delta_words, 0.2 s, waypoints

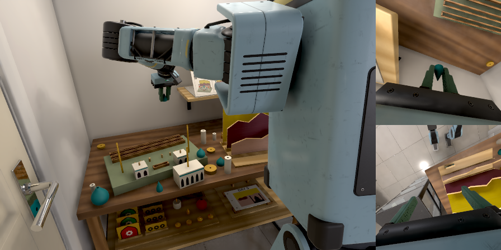R 462 234 810, 0 100 0, -100 0 -7, 110. L -123 306 987, -15 94 30, -89 0 -45, 21. Base. Camera 513, -2 41 91, 100 5 0

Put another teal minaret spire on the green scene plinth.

R up 1 near 1 tipaway 0 L left 16 up 3 near 44 tipaway 0 close 21 B500500500
